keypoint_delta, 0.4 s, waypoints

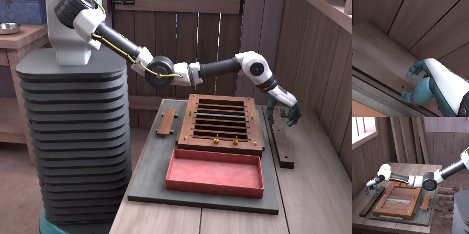R 362 543 1032, 2 100 -1, 99 -3 -12, 42, tips 15 18 125, 24 75 125, 7 75 126, -10 41 66, -21 39 59. Base. Camera 603, 1 46 89, 100 -1 0

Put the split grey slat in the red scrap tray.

R483454499528500499478500514t500513500i500488500m500488499r500500500l500500500 B500500500
